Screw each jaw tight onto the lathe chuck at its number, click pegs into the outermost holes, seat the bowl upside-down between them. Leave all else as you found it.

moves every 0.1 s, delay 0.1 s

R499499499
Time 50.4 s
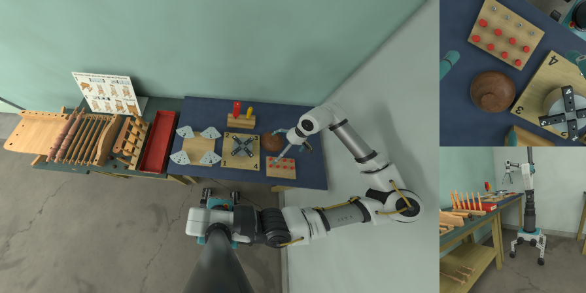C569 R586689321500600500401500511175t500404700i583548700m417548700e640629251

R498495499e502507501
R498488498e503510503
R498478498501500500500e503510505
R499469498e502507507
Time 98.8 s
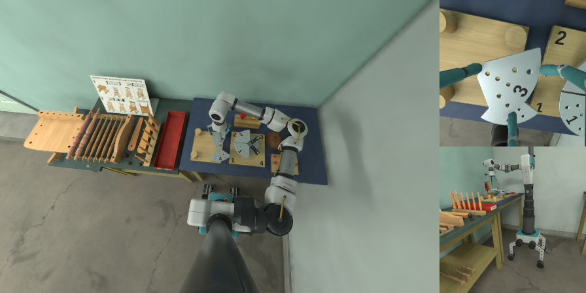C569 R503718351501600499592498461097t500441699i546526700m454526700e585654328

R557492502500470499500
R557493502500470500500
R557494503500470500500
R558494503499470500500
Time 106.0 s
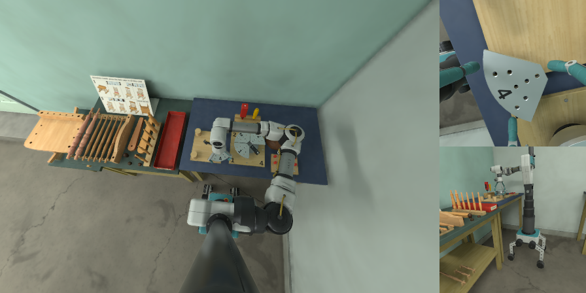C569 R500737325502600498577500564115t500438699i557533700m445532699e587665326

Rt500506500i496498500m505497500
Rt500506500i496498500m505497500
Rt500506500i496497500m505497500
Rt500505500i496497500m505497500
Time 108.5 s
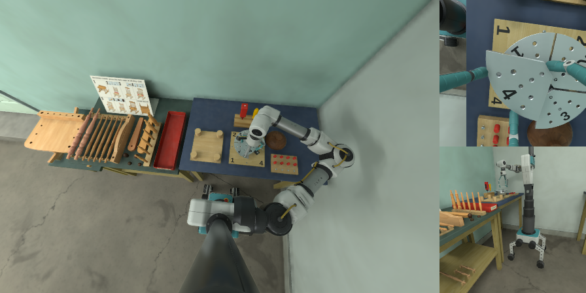C569 R548716329500600498546501589093t500453699i555531699m459526699e626654297

R537518501500490499500e520507466
R520518501t501510500i472486499m517497498
R508512500t501510500
R501506499t501509500i472487499m518498498
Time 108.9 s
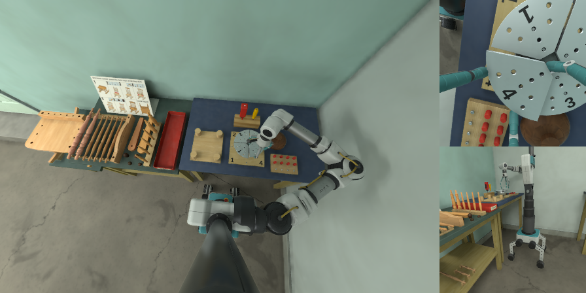C569 R560722330501600498536501593093t500453699i555531699m459526699e634656285

R499501499t501509499
hold
hold
R500503498500503500500
R500507496500505500500
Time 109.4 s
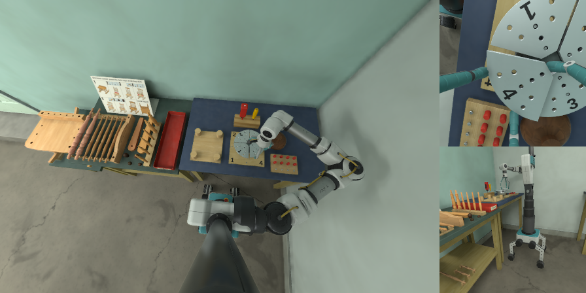C569 R560723330501600498536501593093t500454699i555532699m459527699e634657285

R501510496
R500509497
R500508498
R499507499
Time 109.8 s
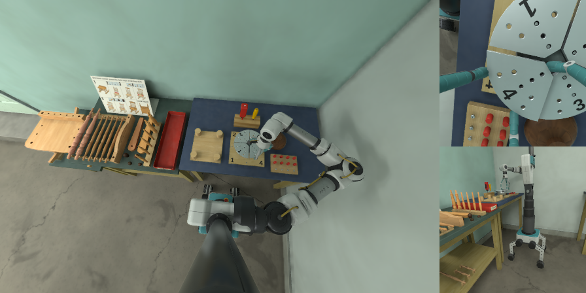C569 R561726329501600498540501592093t500454699i555532699m459527699e635658284

R499506499t501508499i471487498
R499505499t501508499
Rt501508499
Rt501508499
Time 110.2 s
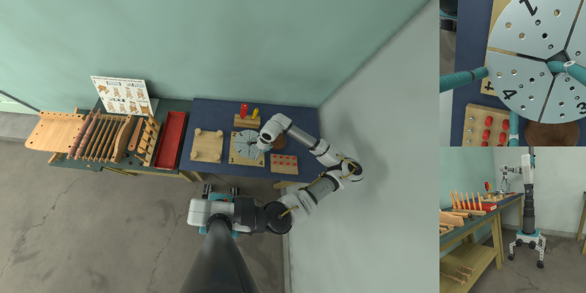C569 R561729329501600498540501592093t500453699i555532699m459527699e635659283

Rt501509499m518497498
Rt501508499
Rt501508499
Rt501508499
Rt501504500i485494500m509498499
Rt500500501i500500501m500500501
R499499499t500499500i501500500m499501500
Rt500499500i501501500m499501500
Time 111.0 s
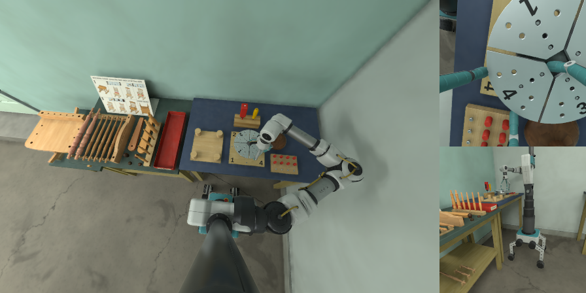C569 R561729329501600499540501592095t500453699i556532699m458526699e635659283

R499497499t500498500i501501500m498502500
Rt500497500i501501500m498502500
R499494499t500488500i506504500m491504500
R499490499t500484500i509505500m488505500
